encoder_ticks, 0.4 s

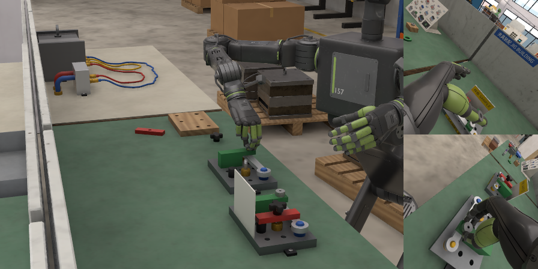R joints 90 62 -93 121 100 -52 -20, 388 -145 83, 0 -1 -100, 26 97 -1, 16, tips 15 28 124, 24 60 125, 5 58 125, -10 43 56, -22 42 51. L joints 24 39 9 126 50 -70 84, 517 258 265, 53 -78 -32, -83 -56 -1, 96, tips 15 12 123, 21 -106 124, 4 -106 125, -13 -107 122, -28 -104 102. Torso joints 387. Base. Camera 1610 1066 710, -61 -72 -33, -76 65 -1
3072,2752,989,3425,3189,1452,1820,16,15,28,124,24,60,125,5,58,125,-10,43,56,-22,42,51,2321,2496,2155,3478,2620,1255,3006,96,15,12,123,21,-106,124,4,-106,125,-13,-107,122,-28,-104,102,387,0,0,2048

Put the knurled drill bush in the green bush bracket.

3092,2768,1009,3432,3211,1429,1817,23,14,23,124,24,65,125,5,63,125,-10,43,56,-22,42,51,2321,2496,2155,3478,2620,1255,3007,96,15,12,123,21,-106,124,4,-106,125,-13,-107,122,-28,-104,102,387,0,0,2048
